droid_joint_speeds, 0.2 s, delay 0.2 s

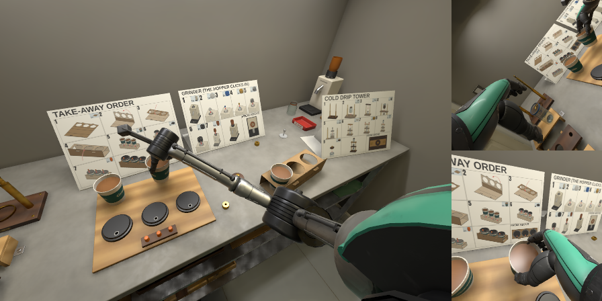R joints 45 14 -43 87 6 -78 82, 619 -41 135, 22 35 -91, 84 -54 0, 69, tips 15 9 125, 20 94 126, 4 92 125, -12 92 122, -27 93 108. L joints -22 39 44 130 69 -57 -25, 422 404 245, 47 3 -88, -83 35 -43, 96, tips 15 10 124, 21 -104 125, 4 -104 125, -12 -105 122, -28 -102 104. Torso joints 290. Base. Head -26 36. Camera 114 -39 575, 68 -36 -64, -44 -90 4

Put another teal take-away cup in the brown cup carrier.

[-0.16, 0.49, 0.34, 0.47, 0.29, -0.13, -0.12, 0.44, 0.000, 0.000, 0.000, 0.000, 0.000, 0.000, 0.000, 0.000, 0.000, 0.000, 0.000, 0.000, 0.000, 0.000, 0.000, 0.00, 0.00, 0.01, 0.01, 0.00, -0.01, 0.01, 0.00, 0.000, 0.000, 0.000, 0.000, 0.000, 0.000, 0.000, 0.000, 0.000, 0.000, 0.000, 0.000, 0.000, 0.000, 0.000, -0.002, 0.000, 0.000, 0.00, 0.00, 0.00]
